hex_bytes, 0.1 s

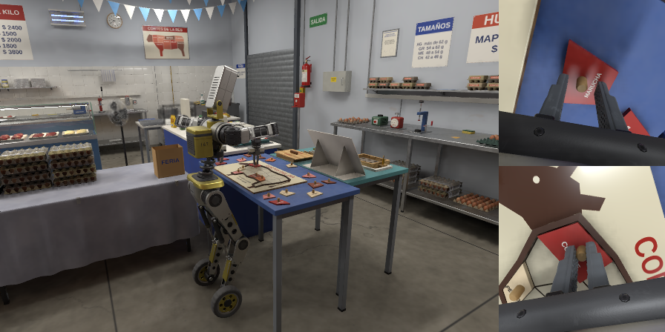R 32 589 2143, -4 99 13, 97 0 25, 12. L -238 598 2270, 0 100 0, -62 0 78, 34. Base. Camera 629, -1 27 96, 100 2 0

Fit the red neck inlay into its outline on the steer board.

7FE80480D800800800FEE8017FE8178047FA807AFD800800800
